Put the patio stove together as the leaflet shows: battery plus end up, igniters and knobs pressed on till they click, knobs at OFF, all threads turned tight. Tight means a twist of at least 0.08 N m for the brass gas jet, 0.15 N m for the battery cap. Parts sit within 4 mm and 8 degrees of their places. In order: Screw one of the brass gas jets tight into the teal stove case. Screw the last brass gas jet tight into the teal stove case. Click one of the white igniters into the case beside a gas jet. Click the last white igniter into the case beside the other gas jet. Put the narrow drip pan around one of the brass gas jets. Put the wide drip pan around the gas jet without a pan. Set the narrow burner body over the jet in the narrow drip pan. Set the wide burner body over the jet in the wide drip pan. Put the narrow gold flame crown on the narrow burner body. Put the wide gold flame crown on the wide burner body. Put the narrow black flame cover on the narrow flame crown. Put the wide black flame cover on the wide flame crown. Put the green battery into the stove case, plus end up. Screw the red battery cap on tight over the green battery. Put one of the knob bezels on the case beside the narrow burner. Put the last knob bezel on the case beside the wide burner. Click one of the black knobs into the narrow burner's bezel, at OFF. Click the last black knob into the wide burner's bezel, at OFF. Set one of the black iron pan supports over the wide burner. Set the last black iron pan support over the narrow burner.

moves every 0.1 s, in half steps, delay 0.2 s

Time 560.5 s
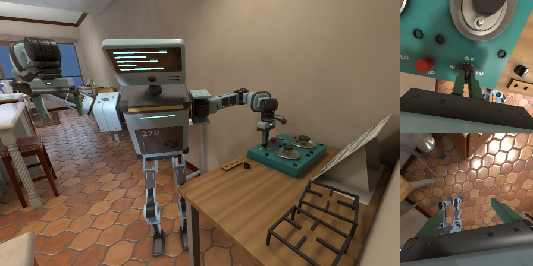C520 R379535406500600500402500481110e322507450 L593600480500600499422499437011e575546556

L500508500
L500498500
L500496500
hold
L500494500
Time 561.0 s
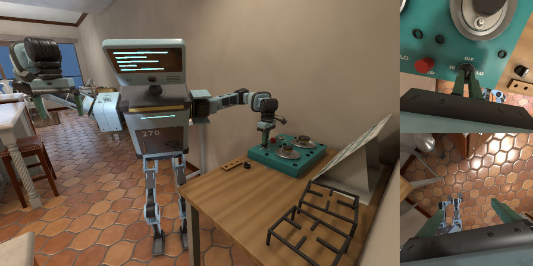C520 R379535406500600500402500481110e322507450 L593601480499600499422499437011e575546555

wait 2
L500498500
L500500500500500500510
L500502500
hold
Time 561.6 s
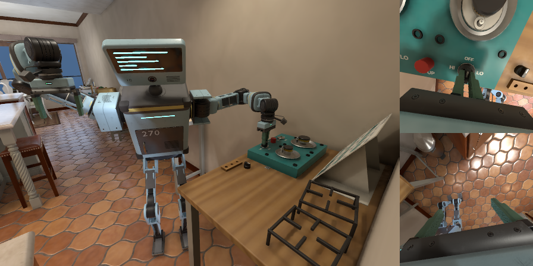C520 R379535406500600500402500481110e322507450 L593601480499600499422499437011e575546556

hold
L500498500
L498482500500496500500
L496466498500488500500e502504498
L487464487500470500500e509506486
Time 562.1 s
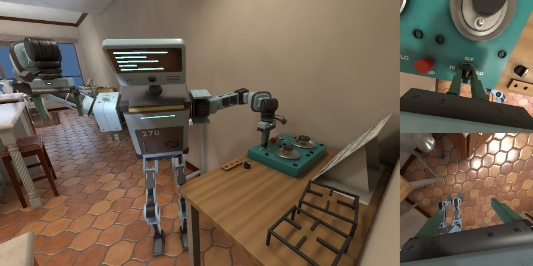C520 R379535406500600500402500481110e322507450 L593600480499600499422499437021e575546555

L475474473500450500500
L466486464500432502500
L462494462500418502500
L464498462500410500500e520506465
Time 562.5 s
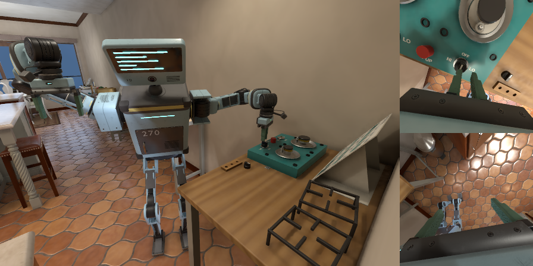C520 R379535406500600500402500481110e322507450 L589593476499600499443499418021e577546553

L466500464500410500500
L468502464500408500500
L468504466500408502504
L468504466500408502500
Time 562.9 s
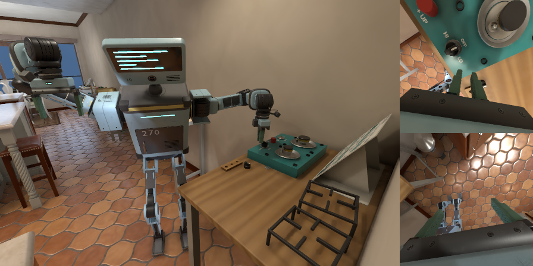C520 R379535406500600500402500481110e322507450 L581593468499600499506499400021e581547546

L468504468500406500500
L470508468500406500500e514510463
L470510468500408500500e514514463
L470512468500408500500
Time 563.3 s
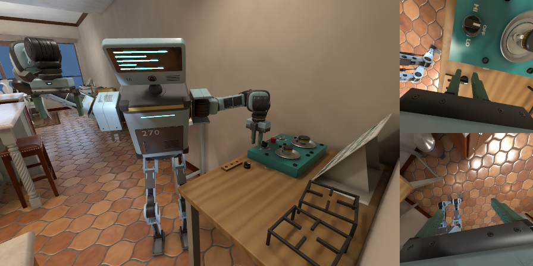C520 R379535406500600500402500481110e322507450 L574594461499600500569500428025e584547538

L470514468500408500500
L470520468500408502500
L471524471500412500500
L475530475500420500500
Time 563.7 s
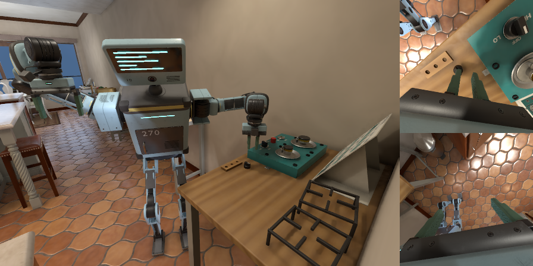C520 R379535406500600500402500481110e322507450 L567597454499600500599501489025e587549530

L479534479500428500500
L485536485500442500500
L490534492498454500500
L494528496498470500500
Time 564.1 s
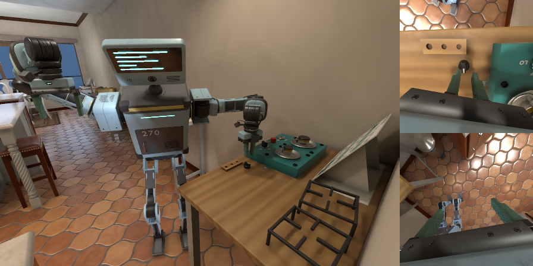C520 R379535406500600500402500481110e322507450 L562603449499600500589501545025e589551522

L498522498500484500500
L500514500
L502506500500498500500
hold
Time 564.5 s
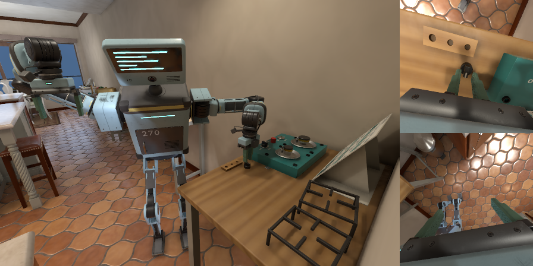C520 R379535406500600500402500481110e322507450 L561609448499600500578501562025e589553520

hold
hold
L500514500
L500526500
L500526500
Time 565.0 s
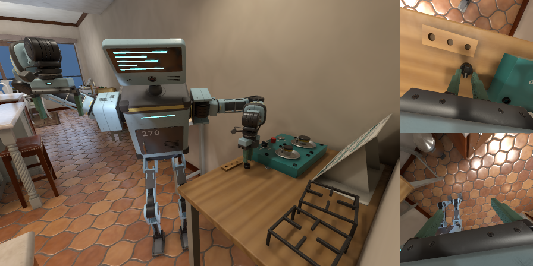C520 R379535406500600500402500481110e322507450 L561610448499600500578501562025e589553520

L500520498
L500512500
L500504500500498500500
hold
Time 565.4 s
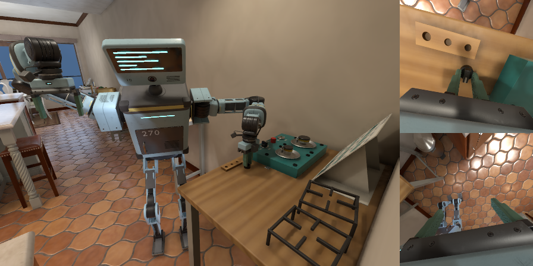C520 R379535406500600500402500481110e322507450 L561615448499600500578501562025e589553520

L500502500500500500475
hold
hold
hold
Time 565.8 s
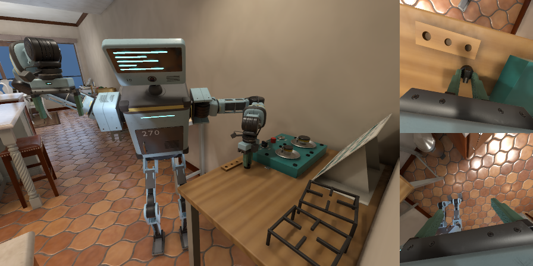C520 R379535406500600500402500481110e322507450 L561615448499600500578501563016e589553520

hold
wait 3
L502480502
L504454506
L515430515
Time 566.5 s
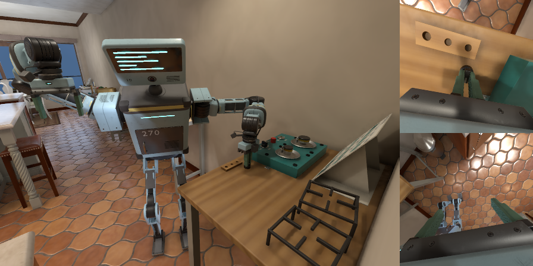C520 R379535406500600500402500481110e322507450 L561615448499600500578501563011e589553520

L531418528
L554422549e487482563
L571434566
L582452578
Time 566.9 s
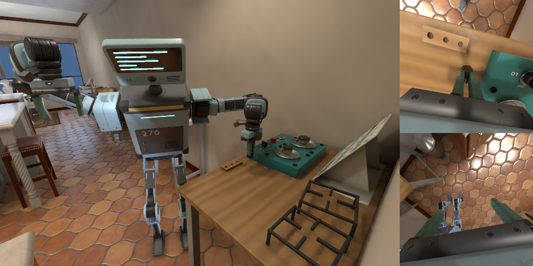C520 R379535406500600500402500481110e322507450 L566599452499600500578501563011e588550525

L590468583
L592480585e462486580
L594490587e462494570
L594496587e465494558
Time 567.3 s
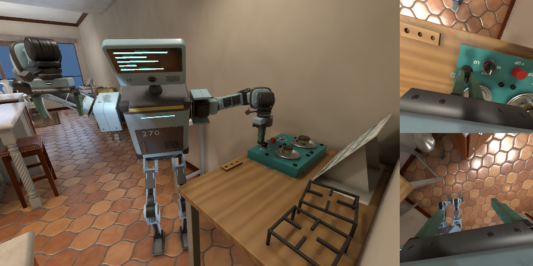C520 R379535406500600500402500481110e322507450 L585590469499600499578501563011e582545544

L594500587e470496547
L594504585
L592508585500500500500
L586510578
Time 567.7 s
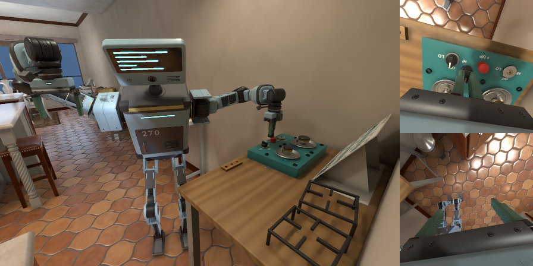C520 R379535406500600500402500481110e322507450 L603589485499600499578502563011e574544557

L577512570e496502506
L563516557e500508502
L548520542
L533522526
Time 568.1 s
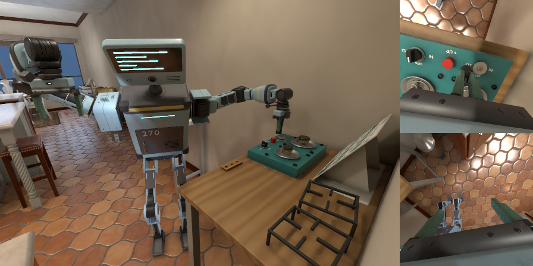C520 R379535406500600500402500481110e322507450 L624591504498600498578502563011e571544561

L517522515
L508514506
L502506502
hold
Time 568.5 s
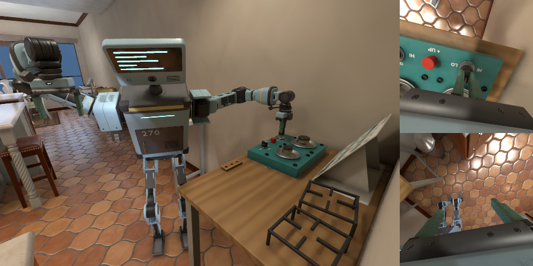C520 R379535406500600500402500481110e322507450 L630596509499600499578502563011e572545560

hold
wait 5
L500502498
L500506498
L500508498
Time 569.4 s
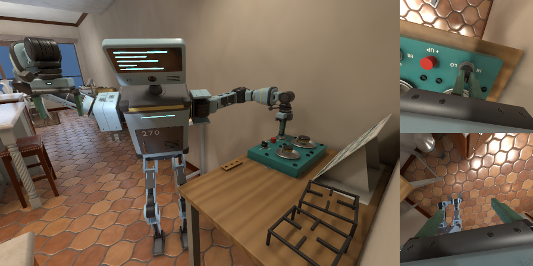C520 R379535406500600500402500481110e322507450 L630596509499600498578502563011e572545561

L500508500
L500510500
L500510500
L500506500
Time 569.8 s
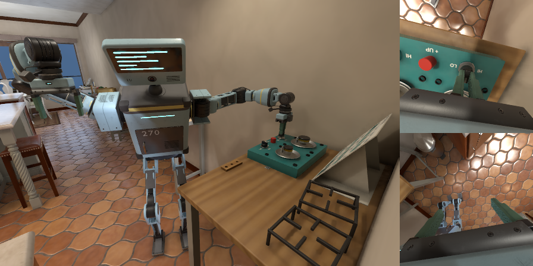C520 R379535406500600500402500481110e322507450 L630598509499600498578502563011e572545560

hold
hold
L500510500
L500518500
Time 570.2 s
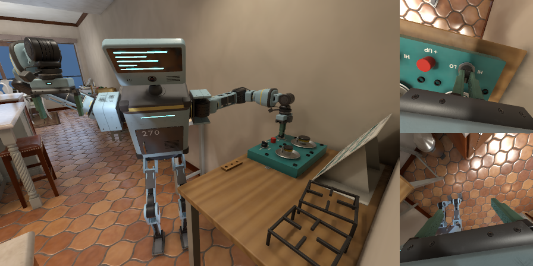C520 R379535406500600500402500481110e322507450 L630599509499600498578502563011e572545560

L500518500
L500518500
hold
L500516500
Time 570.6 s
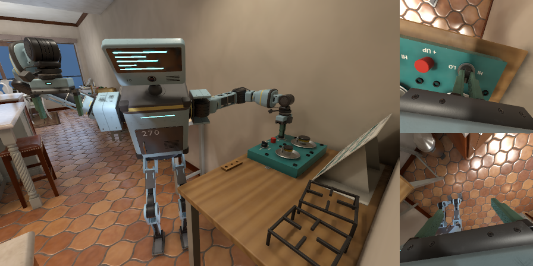C520 R379535406500600500402500481110e322507450 L630601509500600499578501563011e572545560

L500506500
L498496500
L498494500
hold
hold
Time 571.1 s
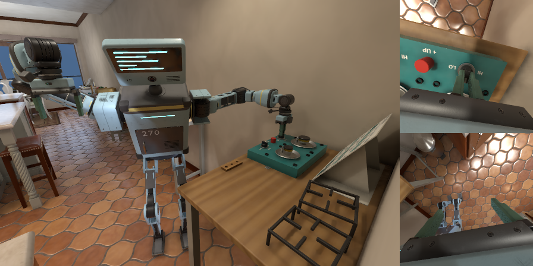C520 R380535406500600500402500481110e322507450 L630601509499600499578501563011e572545560

L500498500
L500500500500500500510
hold
hold
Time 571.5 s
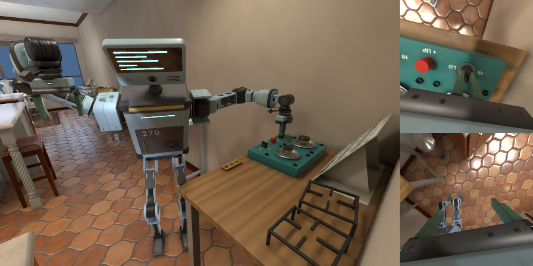C520 R379535406500600500402500481110e322507450 L630601509499600499578501563013e572545560

hold
L498498500
L498480498
L498462494
L491460474e509498488
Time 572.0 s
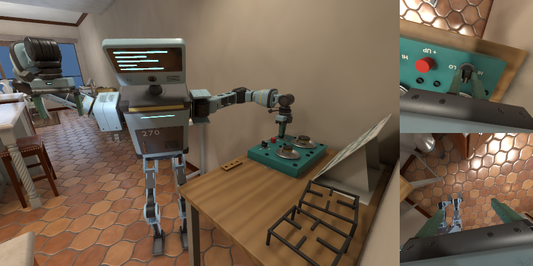C520 R379535406500600500402500481110e322507450 L630600509499600499578501563021e572545560

L483466449500498500500e515502481
L474472421500496500500e524502467
L467478400500496500500e530504455
L463486390500496500500
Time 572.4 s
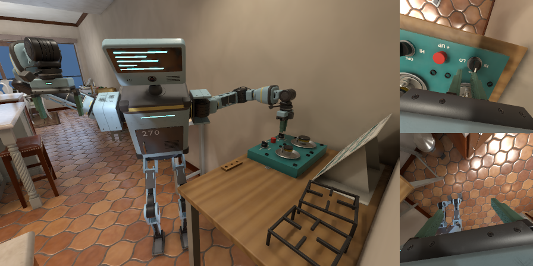C520 R379535406500600500402500481110e322507450 L628592503500600499577501563021e573544558

L462490386500496500503
L462496384500494500500
L462498384500494500500
L462498384500494502500
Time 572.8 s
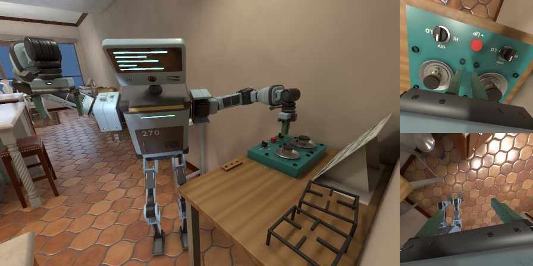C520 R379535406500600500402500481110e322507450 L619588477500600499575501566024e580545547

L462498384500494502500
L460502384498494500500
L460504384498494500500
L462504386500494500500
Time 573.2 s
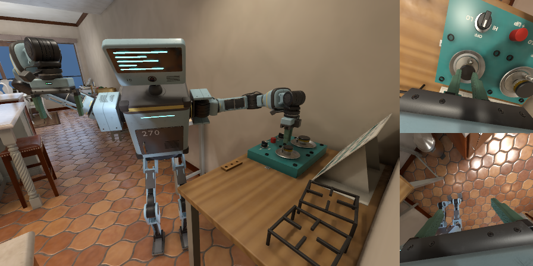C520 R379535406500600500402500481110e322507450 L610588452499600500572501570024e588549527

L462506388500496500500e501516392
L463510394500496500500
L467510402
L472516420500498500500
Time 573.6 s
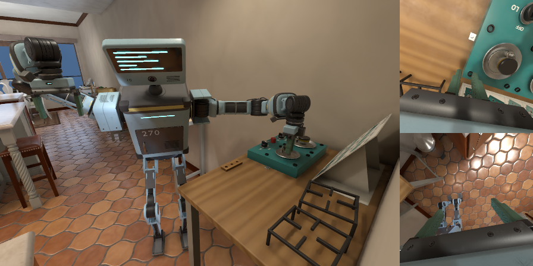C520 R379535406500600500402500481110e322507450 L601589427499600499569501572024e589554504

L479518437
L486522455498498498500
L491522474
L497514490500498500500
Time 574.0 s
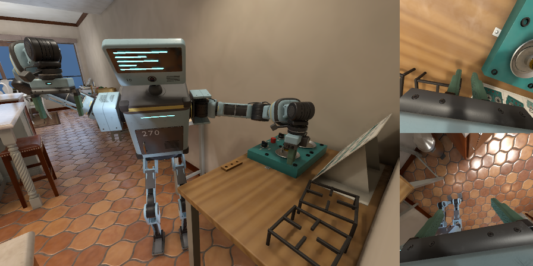C520 R379535406500600500402500481110e322507450 L595592411499600500568501573024e586557486

hold
hold
hold
B504500500
B516501500
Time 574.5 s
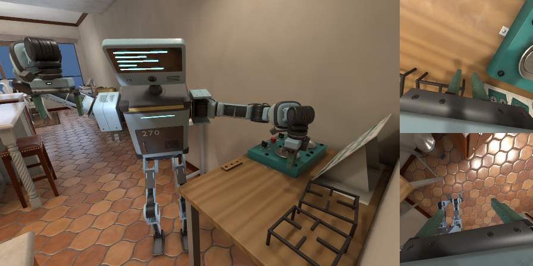C520 R379535406500600500402500481110e322507450 L594595409499600500567501574024e585558483

B531503501
B545505501
L503506490 B552505501
B553505501
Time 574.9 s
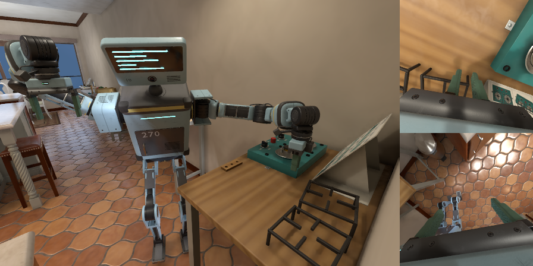C520 R381534401500600499402500481110e324507443 L596594404499600499567501574024e587558478

B547504501
B536503501
B521502501
hold
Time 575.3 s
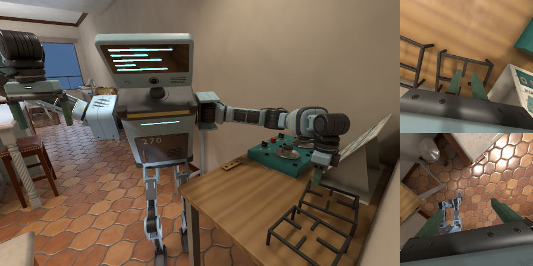C520 R389535375500600500402500481110e331507421 L604595379499600500567501575024e594558456

hold
hold
hold
hold
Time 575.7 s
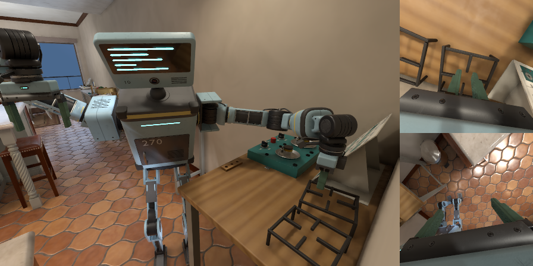C520 R390535373500600500402500481110e333507416 L605595377499600499567501575024e595558451

hold
hold
hold
hold
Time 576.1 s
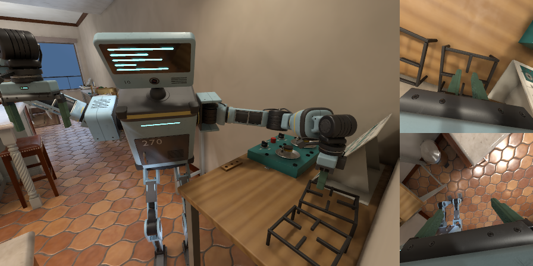C520 R390535373500600500402500481110e332507416 L605595377499600500567501575024e595558452

hold
hold
hold
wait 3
L502514502
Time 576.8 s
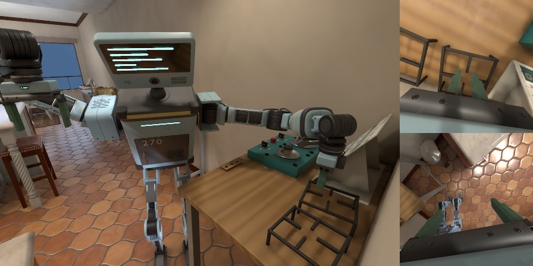C520 R390535373500600500402500481110e332507416 L605595377499600500567501575024e595558451

L506526504
L504526504
L502520502
L500512500
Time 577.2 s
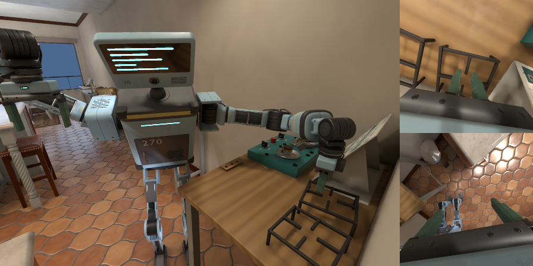C520 R390535373500600500402500481110e332507416 L606598377499600500566501575024e595559452

L500506500
hold
hold
hold
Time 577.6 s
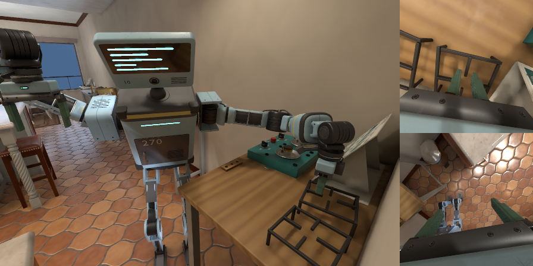C520 R390535373500600500402500481110e332507416 L606601377499600500567501575024e596560453

L500514500
L500526500
L500526500
L500518500
hold
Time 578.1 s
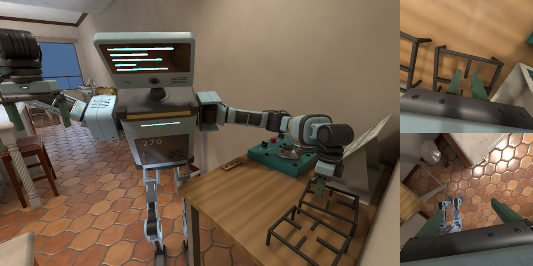C520 R390535373500600500402500481110e332507416 L605603377499600500567501575024e595561453

L500502500
L500500500500500500476
hold
hold
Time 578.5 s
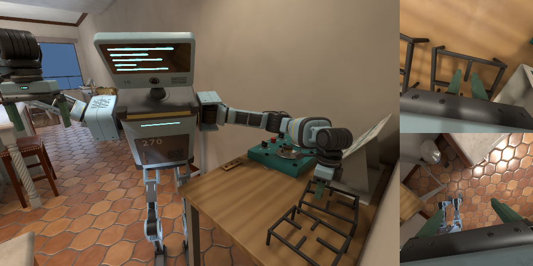C520 R390535373500600500402500481110e332507416 L605606377499600500566501575024e595561453

hold
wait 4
L498480504
L493460512
L485444529498502500500
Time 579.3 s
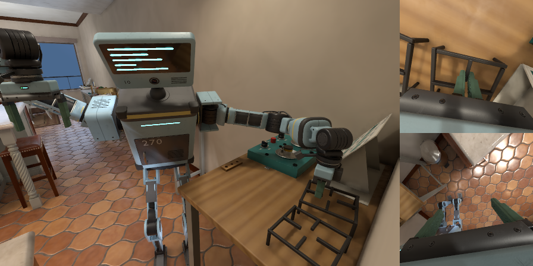C520 R390535373500600500402500481110e332507416 L605606377499600500566501575007e595561453

L473438553
L464442578498502498500
L457452596498504498500
L459466606500504500500
